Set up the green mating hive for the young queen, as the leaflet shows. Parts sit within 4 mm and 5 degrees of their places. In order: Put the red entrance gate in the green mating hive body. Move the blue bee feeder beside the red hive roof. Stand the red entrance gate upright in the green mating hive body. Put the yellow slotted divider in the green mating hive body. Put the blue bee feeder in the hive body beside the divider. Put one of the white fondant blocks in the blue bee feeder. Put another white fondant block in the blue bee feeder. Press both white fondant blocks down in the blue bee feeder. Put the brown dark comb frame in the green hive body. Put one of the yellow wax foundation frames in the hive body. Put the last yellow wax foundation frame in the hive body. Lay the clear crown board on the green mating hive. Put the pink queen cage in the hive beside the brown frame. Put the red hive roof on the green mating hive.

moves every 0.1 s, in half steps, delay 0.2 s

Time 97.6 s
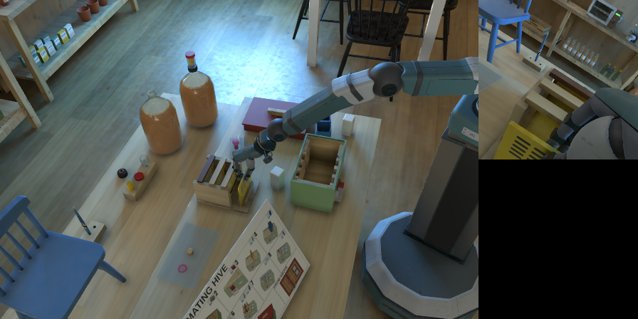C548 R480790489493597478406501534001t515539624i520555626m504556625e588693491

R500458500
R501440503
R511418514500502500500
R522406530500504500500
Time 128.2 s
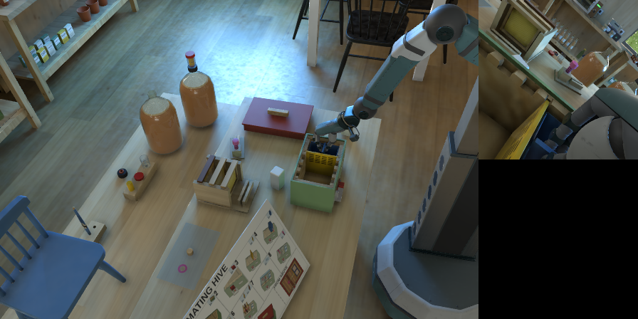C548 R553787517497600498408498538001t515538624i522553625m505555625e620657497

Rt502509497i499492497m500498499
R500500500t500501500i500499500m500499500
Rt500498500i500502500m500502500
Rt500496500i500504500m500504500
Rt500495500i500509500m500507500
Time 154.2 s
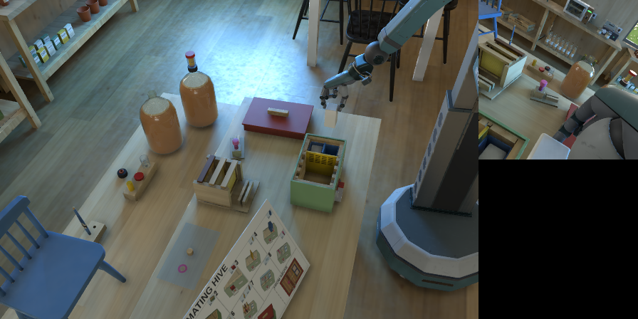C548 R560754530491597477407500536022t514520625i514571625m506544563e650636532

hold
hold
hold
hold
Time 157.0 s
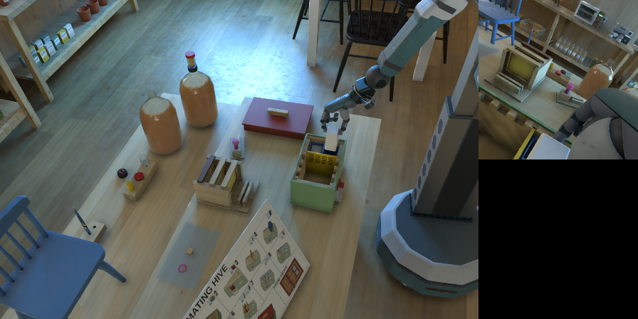C548 R560764515491596475406500534022t514520625i514571625m506544563e643642522

R500516500
R500514500
R500512500
R500508500
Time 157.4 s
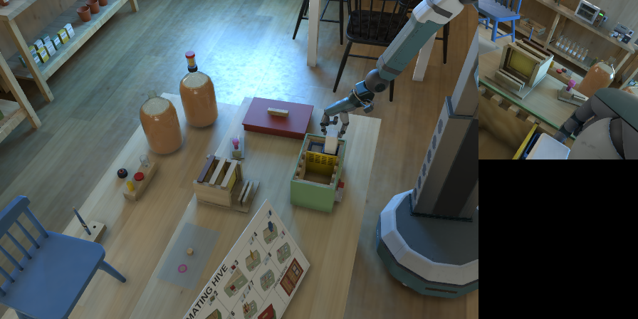C548 R560768515491596475406500534022t514520625i514571625m506544563e641644522

hold
hold
hold
R500514500
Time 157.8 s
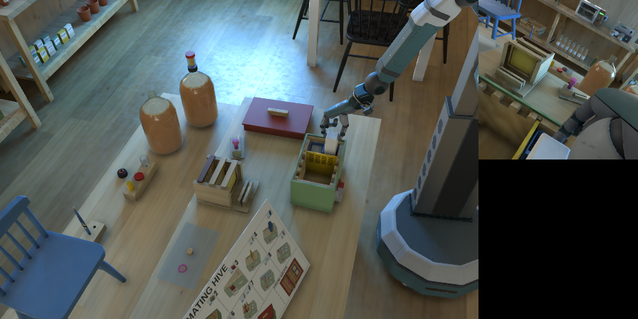C548 R560770515491596475406500534022t514520625i514571625m506544563e640645522

R500532500501500503500
R502548501501498503500
R502552501501498503500
R503544499501498503500
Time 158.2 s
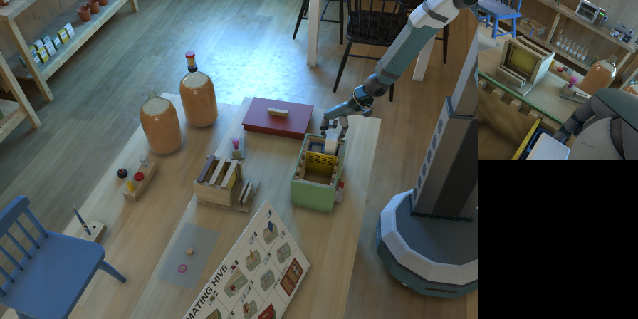C548 R560773515490596475406499534022t514520625i514571625m506544563e638648522

R503530499
hold
hold
R502500501
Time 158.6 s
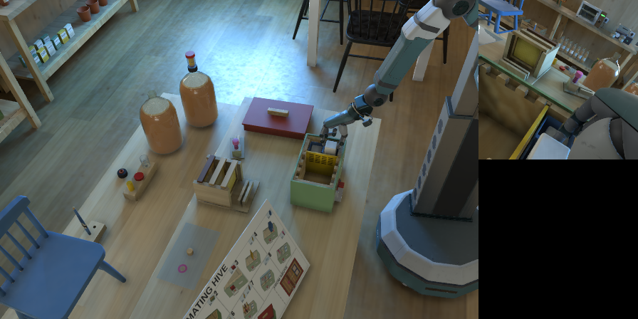C548 R560782515489596476405497533022t514520625i514571625m506544563e633654522

hold
Rt499505499i501494499
R500500500t500502500i501498500
Rt500499500i500501500
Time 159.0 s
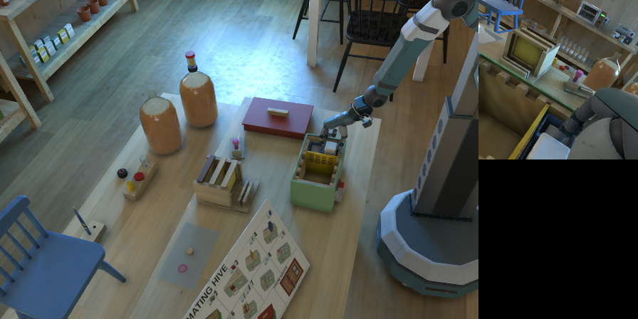C548 R560782515489596476405497533022t515521625i514571625m506544563e633654522

Rt500496500i500503500
Rt500494500i500504500
Rt500492500i500506500m500499505
Rt500491500i500504500m500500506
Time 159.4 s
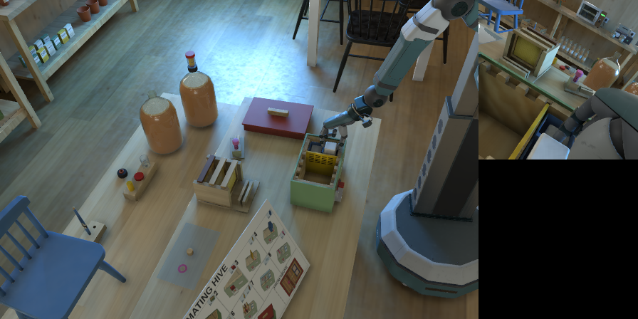C548 R560782515489596476405497533023t515521624i515574626m506544563e633654522

Rt500491500m500501507
Rt500491500m500500506
Rt500490500m500499505
hold
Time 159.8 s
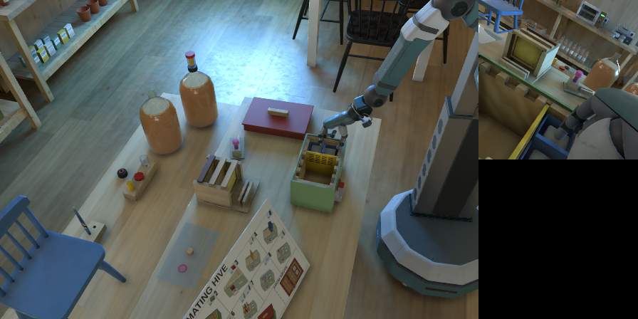C548 R559782515489596476405497533028t515519624i515579626m506544569e633654522

R504494500t500490501m500500502
R503486499t500493500
R500474500t500499500
R500464500t500504500
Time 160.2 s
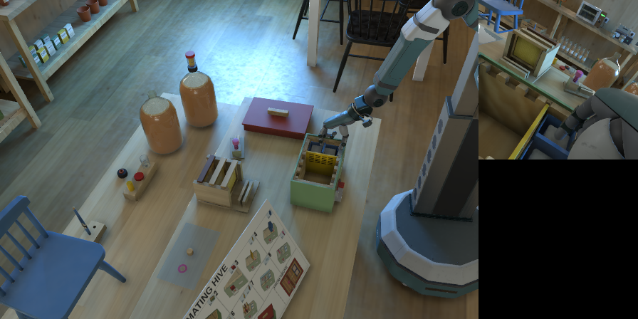C548 R560782515489596476405497533035t515511624i515579626m506543574e633654522

R500446500t500506500
R500438500t500505500
R500454500
Rt500502500
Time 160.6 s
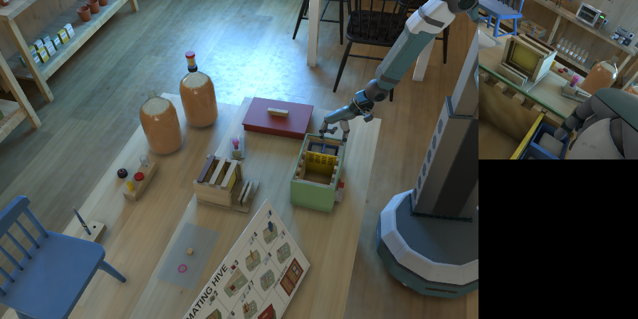C548 R560774515489596476405497533034t515512624i515579626m506544574e637649522

hold
hold
hold
hold
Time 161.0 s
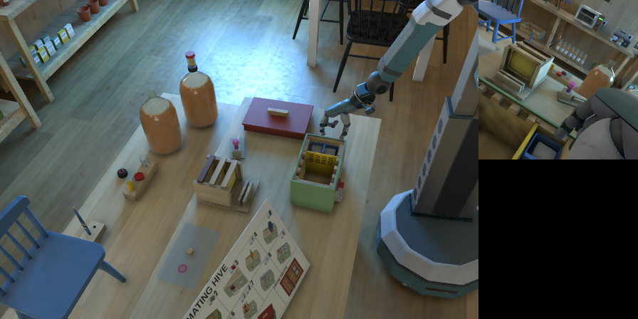C548 R560769515489596476405497533031t515515624i515579626m506544574e640645522

Rt500494501i501508499m500501505
Rt498478499i502525495m499510521
Rt499462492i504540488m497544539
Rt500460485i505537486m498577530
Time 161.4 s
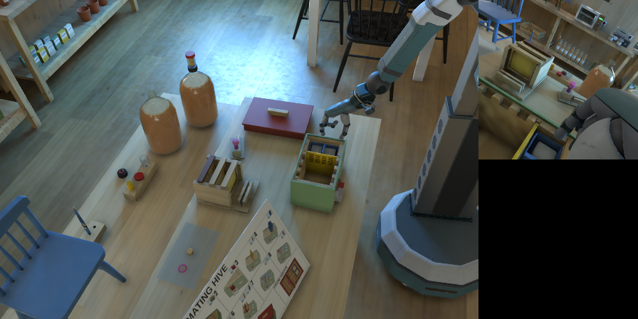C548 R560769515489596476405497533033t515514625i515580626m506544575e640645522

Rt501470484m501576511
Rt499484488i503514491m499549494
Rt500493493
hold
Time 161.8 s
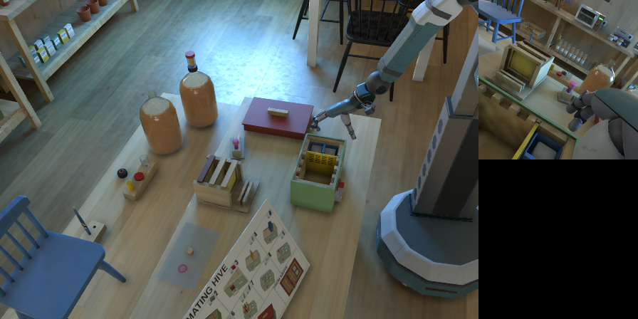C548 R560769515489596476405497533096t515470613i520622612m504612615e640645522

R498500499502498501500
R490502498509490509500
R480504495517482516500
R475504493519478520500
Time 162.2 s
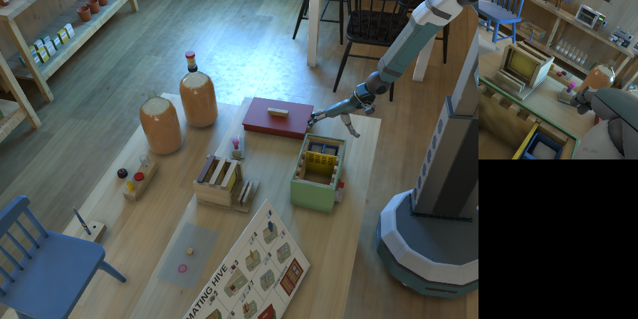C548 R560769515489596476405497532096t515464606i521630607m504630608e640645522

R473504492522476519500
R475506493524478520500
R475506493523478522500
R475506493523480522500
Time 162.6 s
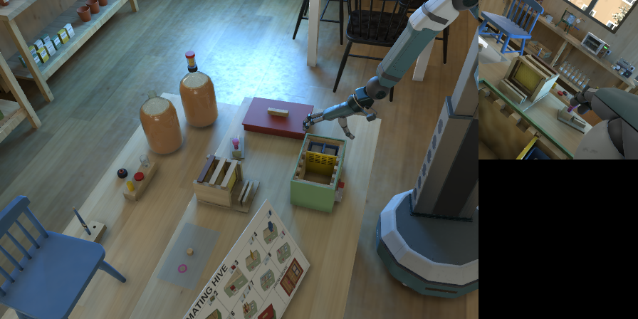C548 R555770514480597486403482516096t515464606i521630607m504630608e638648521

R473506492523480522500
R475506493526480521500
R475506493526482521500
R475506493525484522500
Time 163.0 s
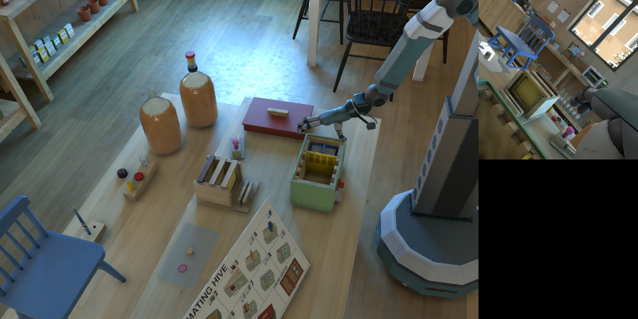C548 R549771513466594499406466498096t515464606i521630607m504630608e634653520

R476510491525484522500
R476516491528484521500
R479526493525488518500
R486540496514492513500
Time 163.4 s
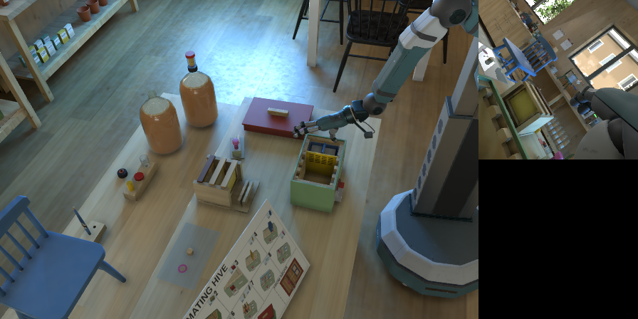C548 R543772512452587511413455479096t515464606i521630607m504630608e631659518

R495550498
R498544499502500501500
R500528500
R503514497500500500500
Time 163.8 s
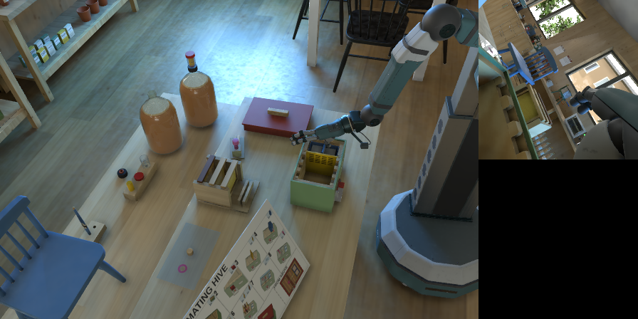C548 R539779511443580517420450468096t515464606i521630607m504630608e626669517

R503506493
R504504491500498500500t501500500
R504504491t503499500
R503502493
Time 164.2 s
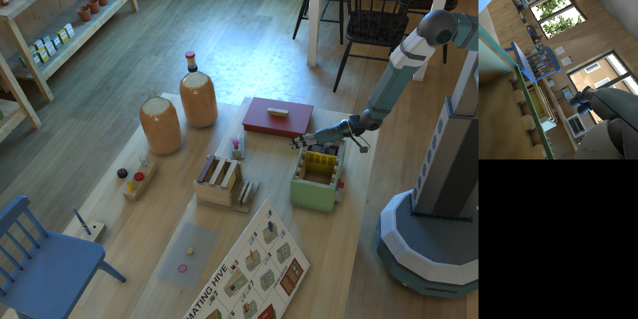C548 R540783511443581517419450468096t513464606i521630607m504630608e625672517

R502500496t505499500
R501490498
R500478500
R498456505496502500500t504500499
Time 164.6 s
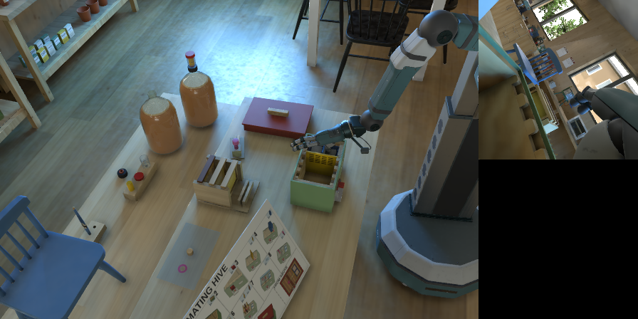C548 R540783510443581517420451466096t512464606i521630607m504630608e625671516

R496442509494504499500t500500499
R497456507t499500500
hold
R500498500
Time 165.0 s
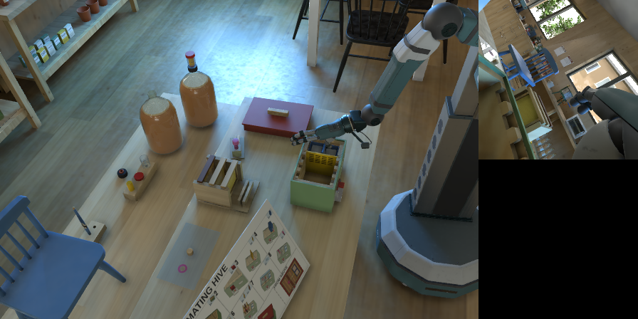C548 R540775510444581516419450469096t517463606i521630607m504630608e628665517

Rt499500500
R498498504498502499500
R488500517486508496500
R478502529475516493500
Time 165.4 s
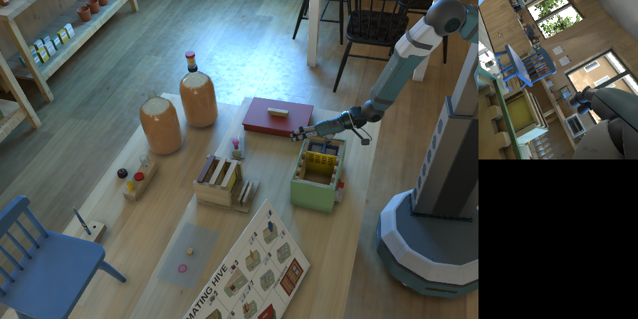C548 R539773511444581516419450469096t516463606i521630607m504630608e629663517

R472504538467520489500
R472502542467522489500
R475502541469522490500
R475504541468522492500
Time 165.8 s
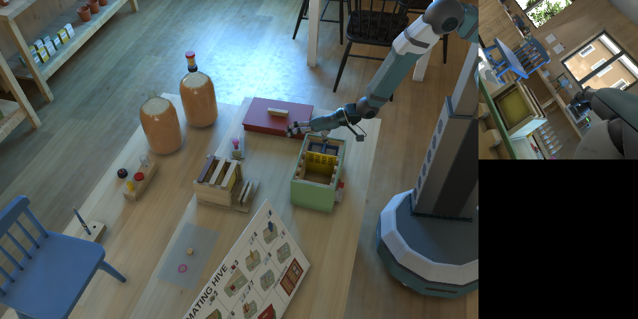C548 R536773515449586509414451485096t515464606i521630607m504630608e628664520

R475510541468522492500
R477518540472522494500
R486536526482514496500
R495552511
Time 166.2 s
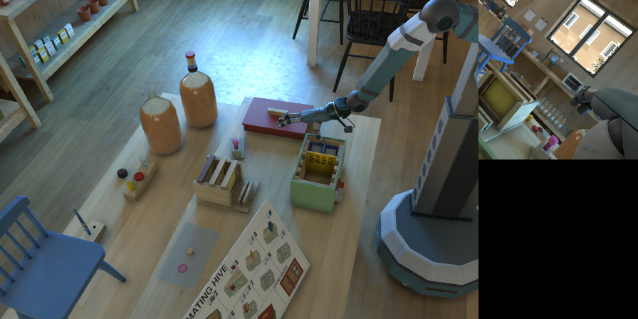C548 R531775523455589496411456510096t515464606i521630607m504630608e627666524

R498546504
R499530502500500500500
R499512497
R499506493
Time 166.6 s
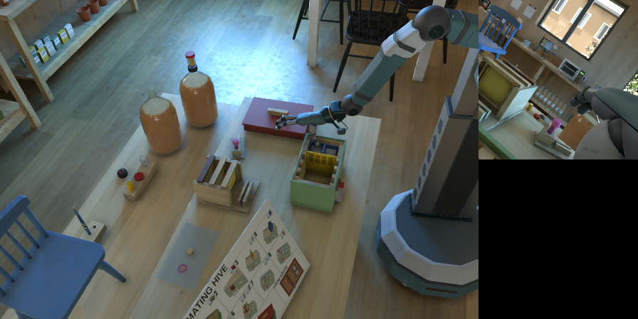C548 R529783526457590492411459519096t515464606i521630607m504630608e625674526

R498504490500498500500
R495504491
hold
R499502497t502501501
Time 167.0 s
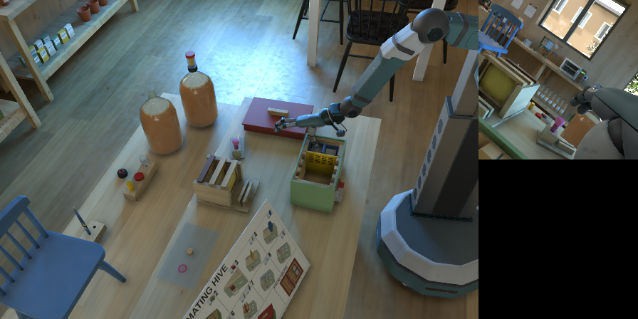C548 R528785525458590491410460519096t514463606i521630607m504630608e624675526

R500492500
R500478500t503501501
R504456500
R515440496497500497500t500500499
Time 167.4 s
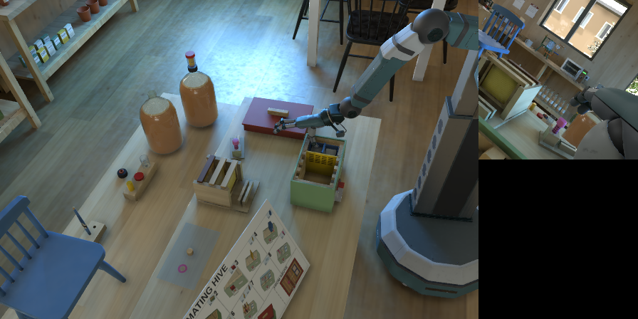C548 R528784524458590491410460518096t515464606i521630607m504630608e624675525

R543448487491504485500
R573464476485506475500
R592474472483508470500t499500500
R597478472482510468500
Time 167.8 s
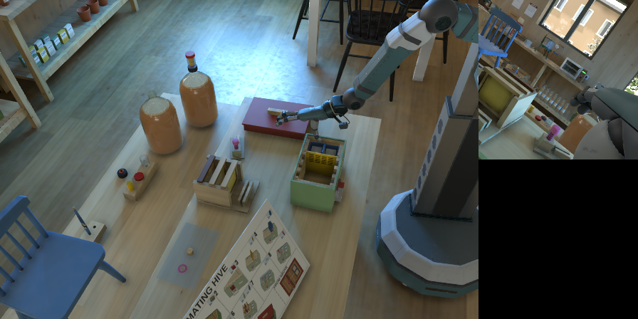C548 R532775523461591489409464520096t516464606i521630607m504630608e628664525

R598482472483510466500
R590484475485510467500
R558488483490506478500
R524494491
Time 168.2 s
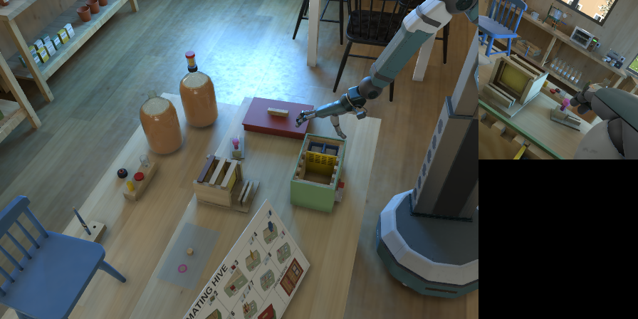C548 R552770517480596479405487529096t515464606i521630607m504630608e637649523

R503500497499500497500
hold
hold
Rt500502502i498497503m500493503
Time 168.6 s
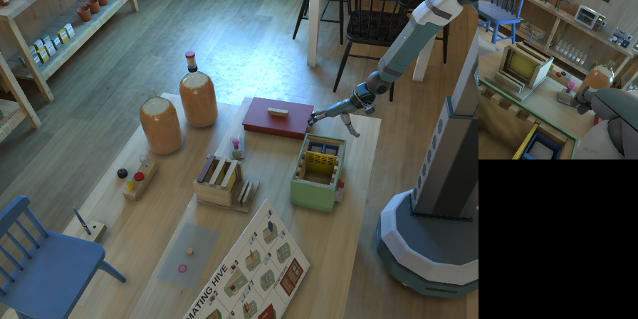C548 R560768515488596476406497533096t515464606i521630607m504630608e640645522

Rt503508508i497490509m500461507
Rt500516513i495485512m501428490
Rt498519513i496480513m502426467
Rt500515510i497484509m502453460
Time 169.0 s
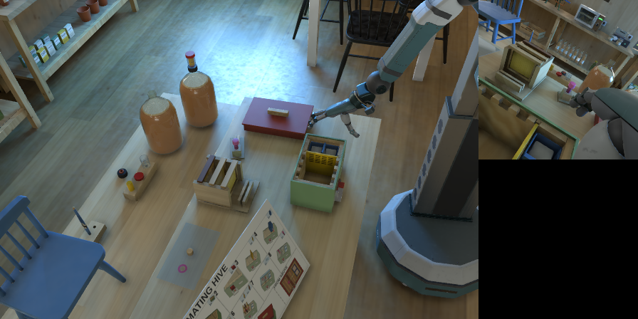C548 R560768515489596476406497533096t515466608i520627610m504619613e640645522

Rt502510505
hold
Rt499502501
R496500500502498501500t498511502i499494502
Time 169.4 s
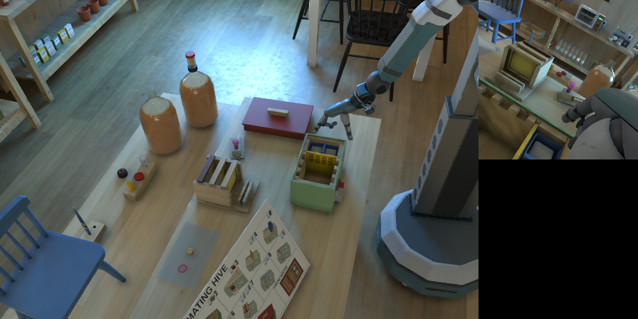C548 R560768515489596476406497533075t516486622i516607623m506545577e640645522

R474502508511490501500t499517502i500488502
R449504514520480500500i500488501
R437504517526474501500t500511500i500488500
R434504518528472502500t500510499i500490499
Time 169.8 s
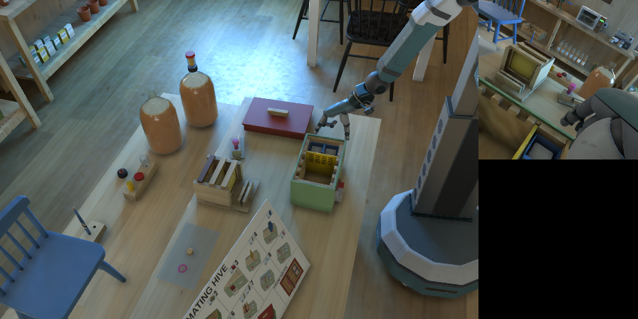C548 R558769516489597478405496530060t515496625i515600625m506544574e639646522

R435504521527472504500t500511500i500488500
R437504522527474504500t500512500i500488500
R437504522527474504500t500511500i500487500
R438504524528474502500t500509500i500488500
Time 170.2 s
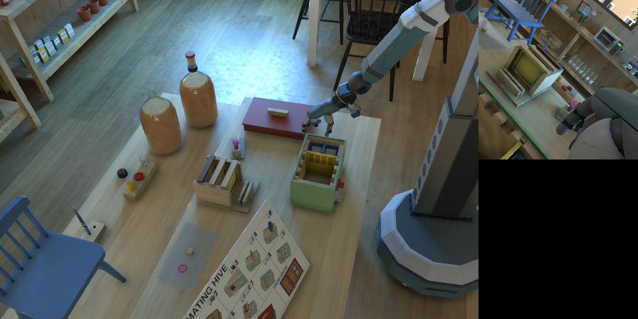C548 R545770520491599494401492509038t516511624i515585625m506544574e634652523

R438504524528474502500t500508500i500495500
R438506524528474502500t500502500i500495500
R437506526528474502500i500499500
R439506527528474502500t500503499i500495499m500500499
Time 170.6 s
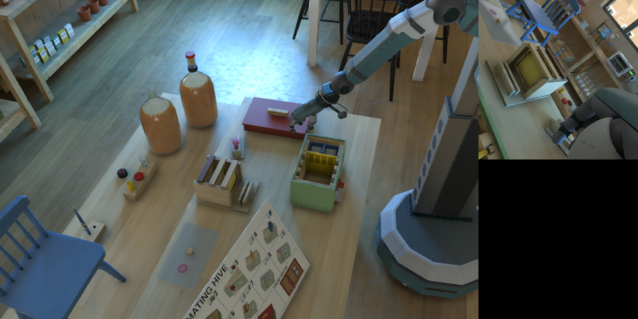C548 R531771525489599512401491489020t515523625i515571625m506544574e630661524

R441506528528474502500t500500499i499500500m500499500
R440506530528474502500t500504499i500496499m500500499
R439506532528474502500t500507499i501494499m500500497
R445506530525476503500i501493499m500500497
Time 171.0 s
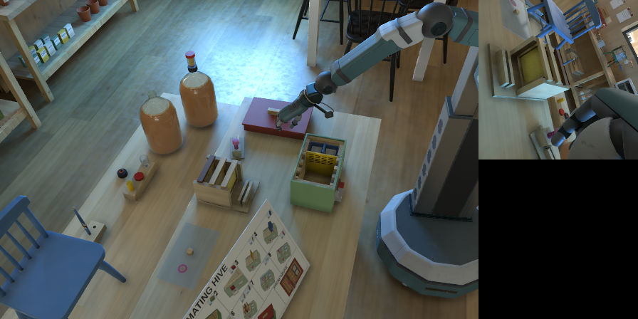C548 R518772532485595528405494468016t515525624i515568625m506543574e625672526

R465504519516486503500m500500497
Rt500495501i499505501m500500502
R498498499502498501500i499506501
hold
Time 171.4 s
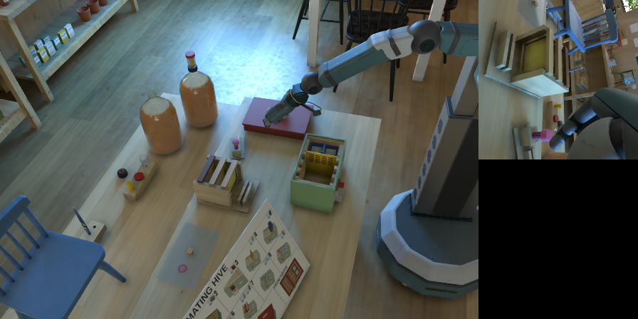C548 R508773538479589541411500454007t516531623i516562624m506543571e622686527

R500500500m500500502
hold
B503500499
B507500497
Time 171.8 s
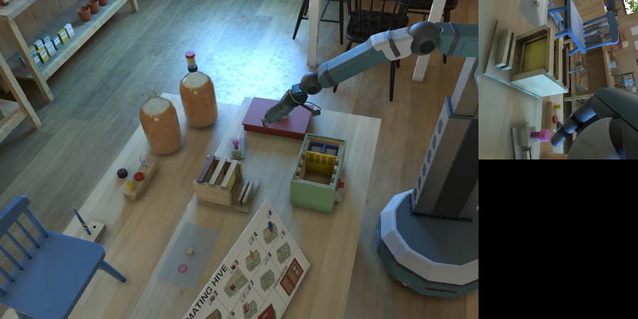C548 R507773538478588541412501453015t515525624i515568625m506543573e622686527

B513500492
B518500487
B524499481
B529499477
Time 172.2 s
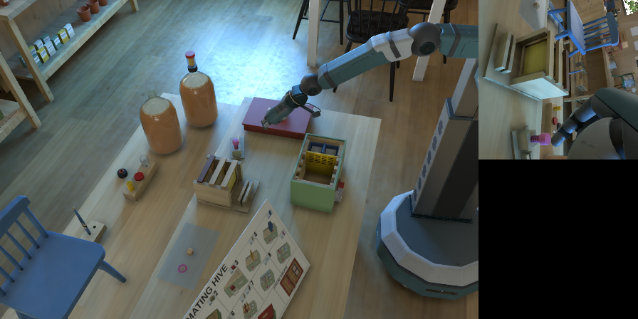C548 R507773535478588541412500453016t515525624i515568625m506543574e621686525

R500500500 B534499474
R500500500 B539498472
B544498469
B549497468
